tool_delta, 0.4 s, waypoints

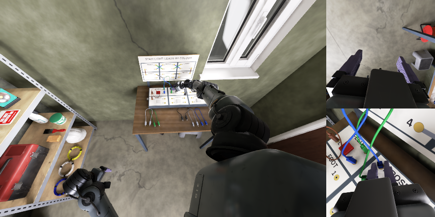R 89 806 762, -63 67 40, 54 0 84, 21. L -332 717 -8, 0 100 0, 36 0 93, 94. Base. Head -69 57. Camera 1667, 0 84 54, 100 0 0

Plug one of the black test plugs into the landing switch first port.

R481491408494491503506 L500500500 B500500500 E500500
